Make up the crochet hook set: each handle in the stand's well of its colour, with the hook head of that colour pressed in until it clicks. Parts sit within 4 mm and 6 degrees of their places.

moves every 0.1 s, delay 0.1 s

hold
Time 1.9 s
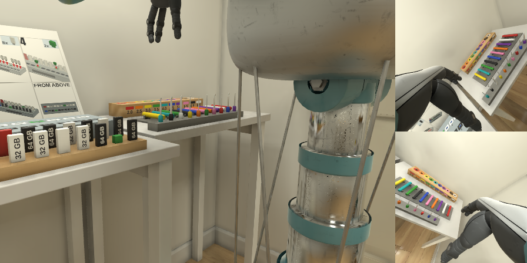C511 R558467511500600500445500583096t515488623i521606624m504606625e635454488 L479478448500600500556500417096t515512623i524395624m506394625e449459376

hold
Li501500500
Li502500500m501500500
Lm502500500
Li502500500
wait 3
R501502499 L500500500500501500500i500502501
R503514496 L502503500501507497500t500495501i500509501m500506500
R507528493 L504505499501513494500t500489501i500514501m500512500
R510541489 L505506498501517493500t500488501i500512500m500512500
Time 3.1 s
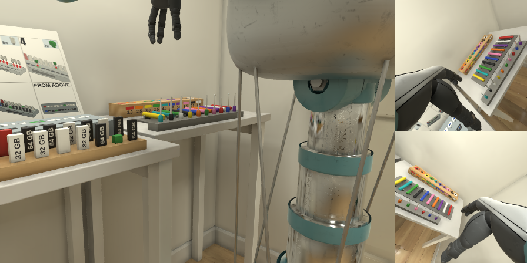C511 R558471510500600500444500583096t515488623i521606624m504606625e636455486 L479478448503600501550499413096t515509624i524401626m506397625e449459375

R512549487 L505505499502517493500t500487500i500510499m500512500
R513553486 L505506499502517492500t500488500i500511500m500512500
R514553486 L505506499502517492500t500488500i500512500m500512500
R514553485 L505506499502517492500t500487500i500513500m500512500
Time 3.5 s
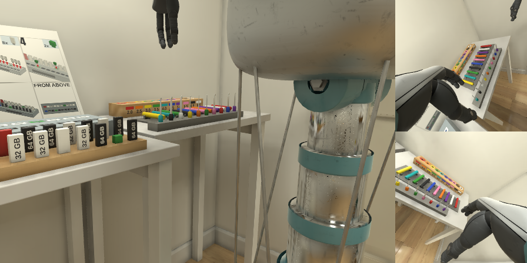C511 R563491505500600500444500583096t515488623i521606624m504606625e647458476 L482481447513599501527497404064t515494624i524416625m506413625e446457365

R514553484 L505506499502517492500t500489500i500512500m500512500
R515552483 L505506499502517492500t500490500i500512500m500512500
R516551482 L505506500502517493500t500491500i500510500m500512500
R518550481 L505506500502516493500t500491500i500505500m500505500
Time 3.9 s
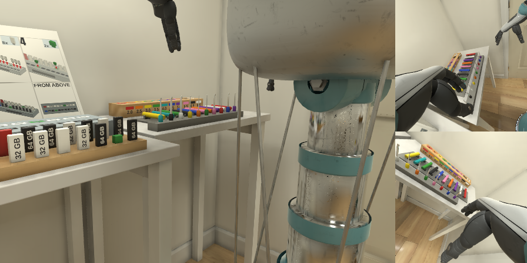C511 R570513498500600500444500583096t515488623i521606624m504606625e655460465 L485483447524597498502498400036t515481624i524431625m506428625e444454359

R518550480 L505506500502516492500t500492500i500503500m500505500
R519549478e508504476 L505506499501517492500t500496500m500504500
R520548477 L505506500501517493500t500500499m500501500
R521547476 L505506500502517493500t500494498i499504499m500504499
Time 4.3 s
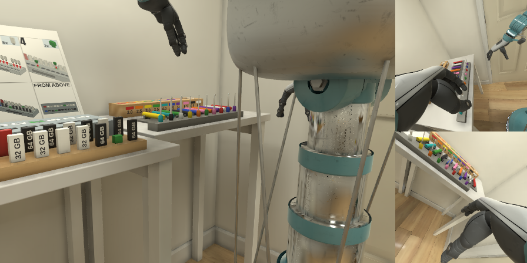C511 R577534489500600500444500583096t515488623i521606624m504606625e659463454 L487485447533594493478501403023t515473625i524435625m506434625e443453358

R522546475 L505507500502517493500t500498500i500501500m500501500
R522545474 L505506500502517493500t500495499i500502499m500503499
R523544474 L505506500502517493500t501490498i500505499m500505498
R524544474 L505506500502517492500t500501500i500499500m500499500
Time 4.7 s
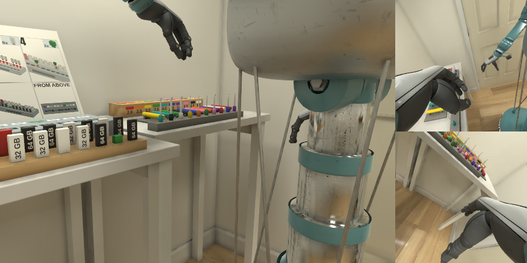C511 R585551480500600500444500583096t515488623i521606624m504606625e659466442 L489488446540591488458506410018t515470624i524437625m506436625e444455362

R524543473 L506507500501517492500t499504501i500497501
R524543472 L506506500501517493500
R524542473501499500500 L506506500502516494500
R521536476 L503504500501510496500
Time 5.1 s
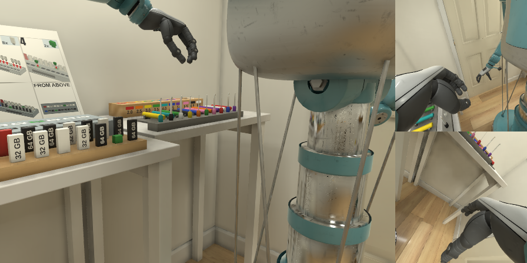C511 R596571468500600500444500583096t515488623i521606624m504606625e655470427 L492490446546586478436515425020t515470624i524436625m506435625e447458368

R516528480500500500500 L501501500
R509516488 L500500500500501500500
R503506496
R501501500
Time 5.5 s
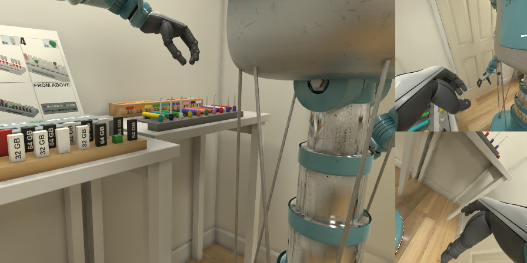C511 R602581460499600500444500583096t515488623i521606624m504606625e646474412 L493491446546585476431518429020t515471624i524436625m506435625e448459372

hold
hold
B501498500
B505490501
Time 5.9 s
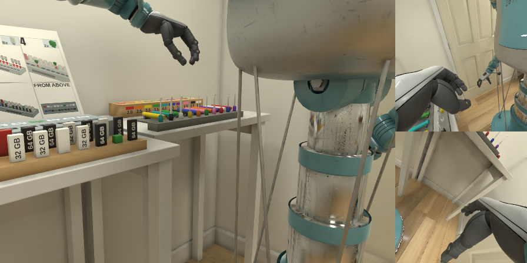C511 R602581460500600500444500583096t515488623i521606624m504606625e645474412 L493491446546585476431517429020t515471624i524436625m506435625e448459372

B511480502
B516470503
B521461504
B525453506
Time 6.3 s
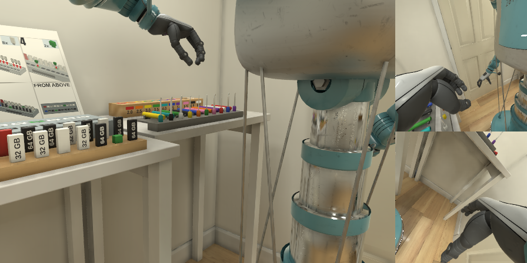C511 R607581471500600500443500582096t515488623i521606624m504606625e649474420 L497491455547585476432518429021t515471624i524436625m506435625e452459379

B527448506
B529444506
B530443506
B530444506
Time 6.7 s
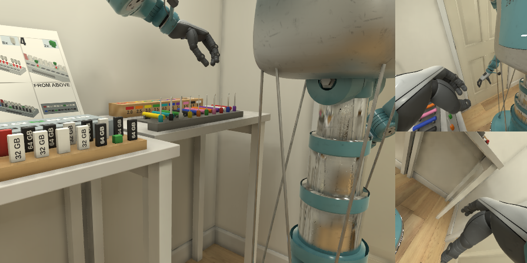C511 R618581495500600500442500581096t515488623i521606624m504606625e661474443 L509491477547585477433517428021t515471624i524436625m506435625e464459399

B528446506
B526450506
B523457505
B519465504
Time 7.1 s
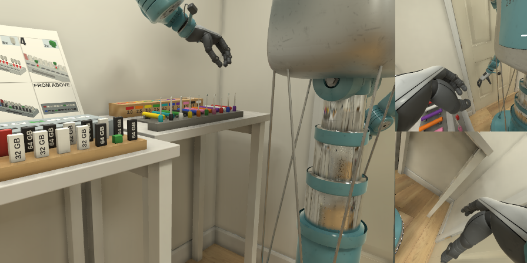C511 R628581519500600500440500580096t515488623i521606624m504606625e672474469 L520491499547585478435517426021t515471624i524436625m506435625e477459421

B513475503
B508485501
B503494500
hold
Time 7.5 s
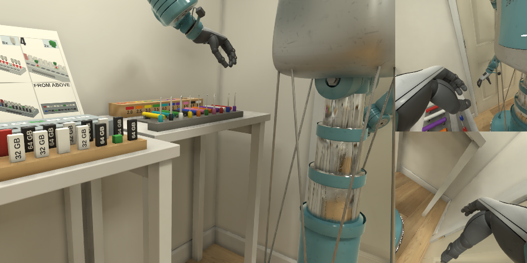C511 R633581529500600500440500580096t515488623i521606624m504606625e678474482 L524491509547585478435517426021t515471624i524436625m506435625e483459432

hold
hold
hold
hold
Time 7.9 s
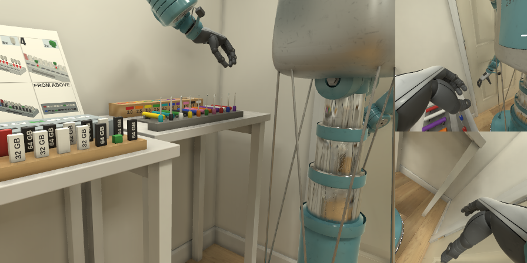C511 R633581528500600500440500580096t515488623i521606624m504606625e678474482 L524491508548585478435517426021t515471624i524436625m506435625e483459432

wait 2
R500501500
R500502500
R500504500e499504498 L500499500e498503500
R500506500e499507498 Le497505500
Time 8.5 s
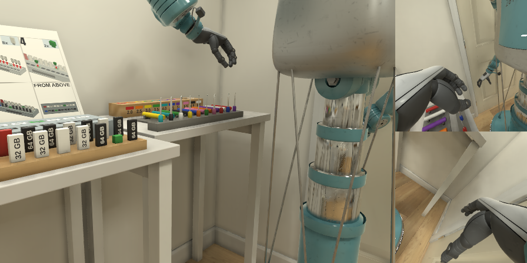C511 R633582529500600500440500580096t515488623i521606624m504606625e678475482 L524491509548585478435517426021t515471624i524436625m506435625e483459432

R500509500e499509498 Le496507500
R500510500e498510498 Le496508501
R500513500e497512498 Le496509501
R500514500e497514498 L500499500e495510501
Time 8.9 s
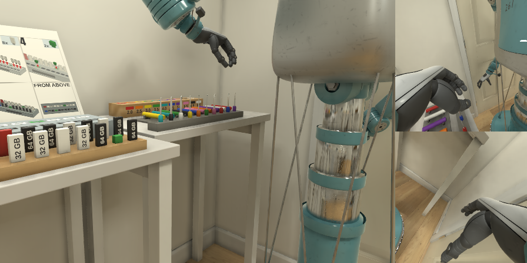C511 R633585529500600500440500580096t515488623i521606624m504606625e677478481 L524491509548585478435517426021t515471624i524436625m506435625e482462432

R500516500e497516498 Le494511502
R500517500e498517499 Le493513502
R500519500e497518499 Le493514503
R500520499e497519499 Le493515503
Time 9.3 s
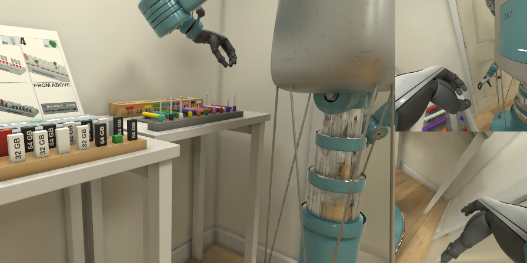C511 R633592529500600500440500580096t515488623i521606624m504606625e676485480 L524491509547585478435517426021t515471624i524436625m506435625e480467433

R500521499e496520499 Le493515504
R500522500e495520499 Le492515504
R500523501e495521500 Le492515505
R500523500e495521500 Le492515505
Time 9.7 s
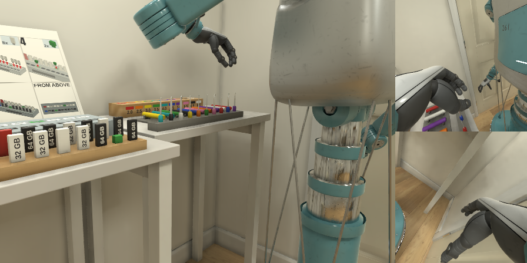C511 R633601528500600500440500580096t515488623i521606624m504606625e674493480 L524491509547585478435517426021t515471624i524436625m506435625e476473434

R500523499e495521500 Le492516506
R500524500e495521500 Le492516507
R500524501e496522501 Le492516507
R500523500e497521501 Le492516508
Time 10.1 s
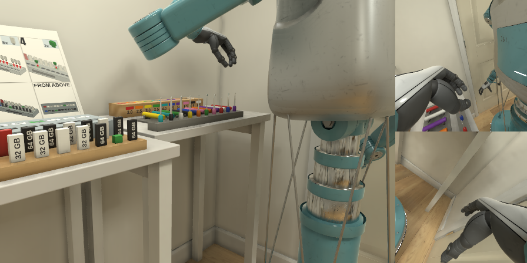C511 R633609528500600500440500580096t515488623i521606624m504606625e672502480 L524491509547585478435517426021t515471624i524436625m506435625e473479437

R500522499e497520501 Le492516508
R500521500e497519501 Le492515509
R500520500e497519501 Le492515509
R500519500e498518501 Le492515509
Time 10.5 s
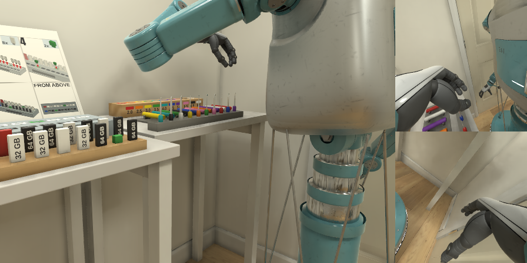C511 R633620528500600500440500580096t515488623i521606624m504606625e670511480 L524491509547585479435517426021t515471624i524436625m506435625e470486440

R500518500e497517501 Le493513509
R500516500e497515501 Le494511508
R500514500e497513501 Le495510507
R500513500e497512501 L500501500e495509506
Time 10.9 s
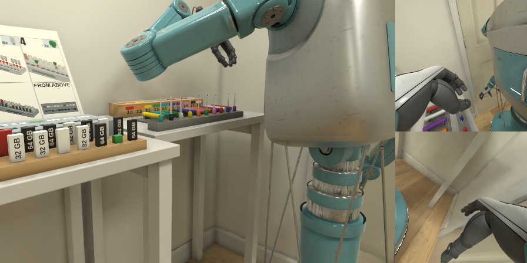C511 R633628528500600500440500580096t515488623i521606624m504606625e669518481 L524491509547585479435517426021t515471624i524436625m506435625e467491444

R500511501e497510501 Le496507505
R500509501e498508501 L500501500e497506504
R500507500e499506501 L500501500e498505503
R500505500e499504501 Le498504502
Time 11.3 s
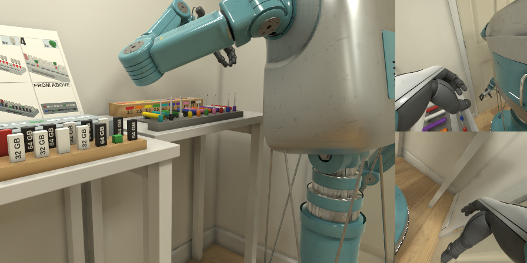C511 R633632529500600500440499580096t515488623i521606624m504606625e668522481 L524491509547585478435517426021t515471624i524436625m506435625e465494446

hold
hold
hold
R500501500
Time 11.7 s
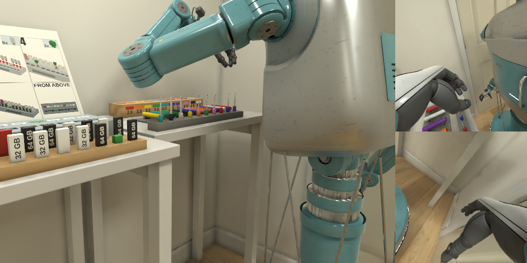C511 R633633529500600500440499580096t515488623i521606624m504606625e668523481 L524491508548585478435517426021t515471624i524436625m506435625e464495447

hold
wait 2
Le494488494
Le491479490
Le491476488
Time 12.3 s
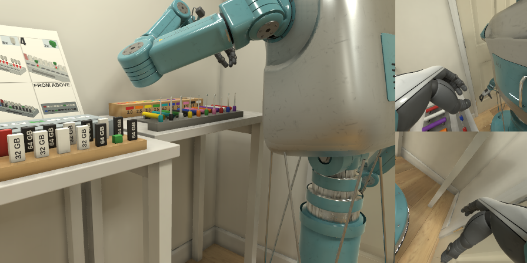C511 R633633529500600500440500580096t515488623i521606624m504606625e668523481 L524491509547585478435517426021t515471624i524436625m506435625e464493446

Le492476490
Le494480492
hold
hold
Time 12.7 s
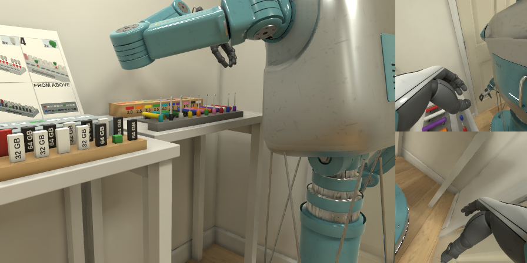C511 R633634529500600500440499580096t515488623i521606624m504606625e668523481 L524491509547585478435517426021t515471624i524436625m506435625e460484442

hold
hold
L499506516
L498513532
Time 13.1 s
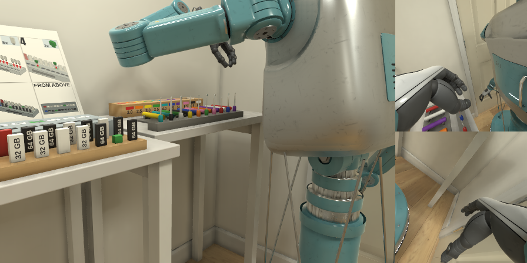C511 R633633529500600500440500580096t515488623i521606624m504606625e668523481 L524491509548585478435517426021t515471624i524436625m506435625e460483442

L497517542
L497518543
L497518544
L497518545e511504535
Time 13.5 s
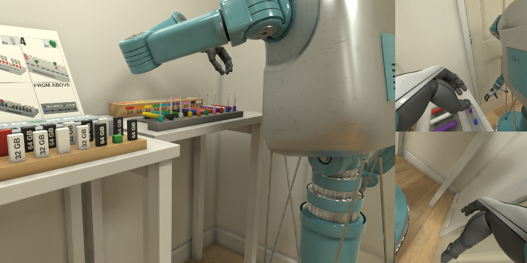C511 R633633529500600500440500580096t515488623i521606624m504606625e668523481 L523497524548585478435517426021t515471624i524436625m506435625e463488455

L497518545e512502535
L497518545e515502535
L497519545
L497520544
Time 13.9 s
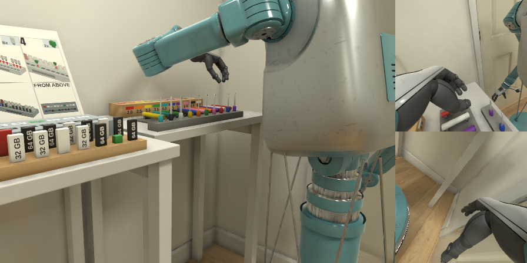C511 R633633529500600500440500580096t515488623i521606624m504606625e668523481 L522506545548585478435517426021t515471624i524436625m506435625e468489470

L497524541
L497529535
L498532524501498501500
L499531514
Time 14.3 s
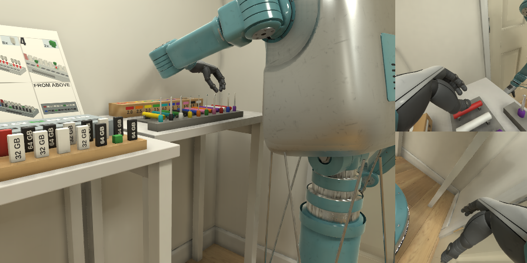C511 R633633529500600500440500580096t515488623i521606624m504606625e668523481 L521516561548585478435517426021t515471624i524436625m506435625e478490484

L499524506
L500514502
L500507500500500500500
hold
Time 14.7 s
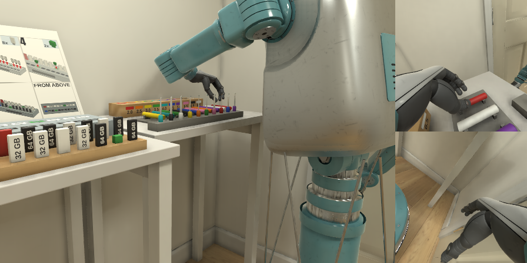C511 R633633529500600500440500580096t515488623i521606624m504606625e668523481 L521525563548585479436517425021t515471624i524436625m506435625e481494487

hold
hold
hold
L501509500
L501517501
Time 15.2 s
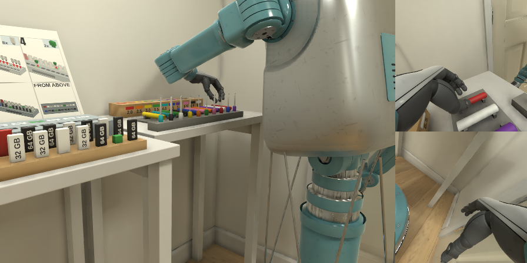C511 R633633529500600500440500580096t515488623i521606624m504606625e668523481 L521525563548585479436517425021t515471624i524436625m506435625e481494487

L501518501
L501512500
L501506499
L500502500
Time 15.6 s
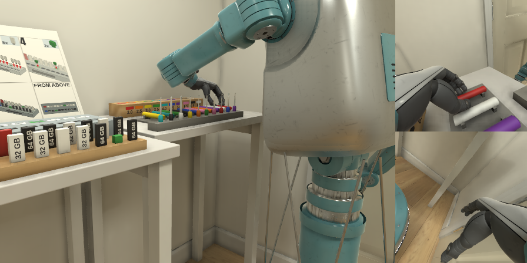C511 R633633529500600500440500580096t515488623i521606624m504606625e668523481 L521532563548585479436517425021t515471624i524436625m506435625e483497487

hold
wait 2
L500501500t500495500i500505500m500504500
hold
Li500506500m500504500
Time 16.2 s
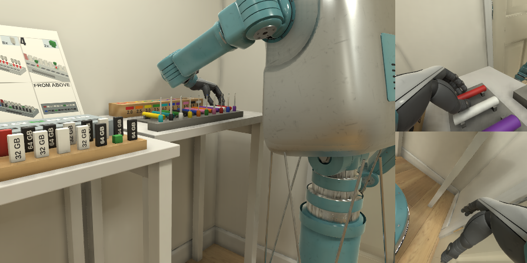C511 R633633529500600500440500580096t515488623i521606624m504606625e668523481 L521532563548585479436517425019t515470624i524436626m506436625e483497487

L500501500t500496500m500505500
Lt501500500i500502499m501500500
Lt501496499i499503499m500501499
Lt501492497i499505498m500503498
L500498499501500501500t501490497m500504498
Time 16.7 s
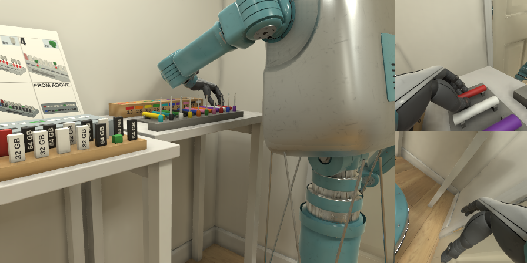C511 R633633529500600500440500580096t515488623i521606624m504606625e668523481 L521532563548585479436517425012t515467624i524440626m506439625e483497487

L501488499503499506500i499506498m500505498e489492494
L501475499506498511500e483485490
L502459499509498513500i499506498e480477490
L501448497509498513500
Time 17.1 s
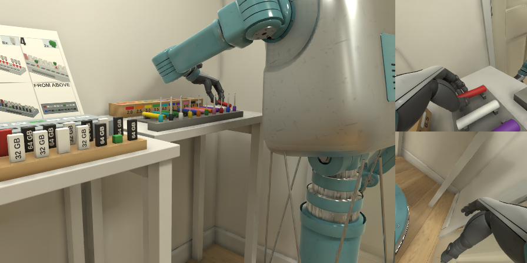C511 R633633529500600500440500580096t515488623i521606624m504606625e668523481 L521528563541590483436515425011t515466624i524440625m507440625e480494485

L495445492509498514500
L486450486508497514500
L475462477508497513500
L465475469508498513500
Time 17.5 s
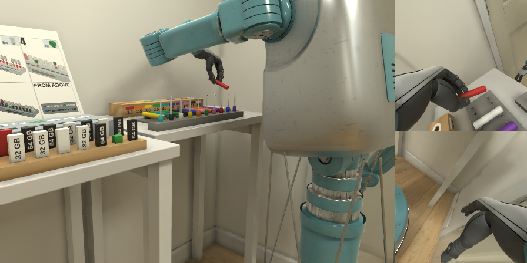C511 R633633529500600500440499580096t515488623i521606624m504606625e668523481 L517505560520598498436512424011t515466624i524441625m507440625e471482480

L460486465508498513500
L459491464508498513500e480490452
L458494464508498514500
L458494464508498514500
